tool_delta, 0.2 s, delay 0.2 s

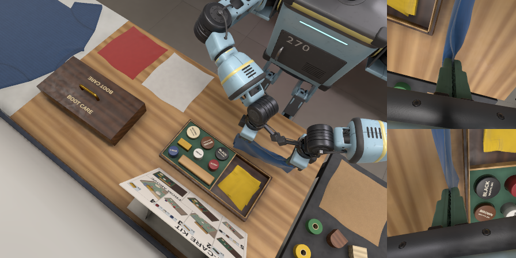R 249 839 361, 0 100 0, -50 1 -87, 2. L 405 834 265, 1 100 0, 50 0 86, 2. Base. Camera 969, 5 91 42, 100 -6 0

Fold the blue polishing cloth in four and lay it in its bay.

R500500500500500500498 L500500500500500500503
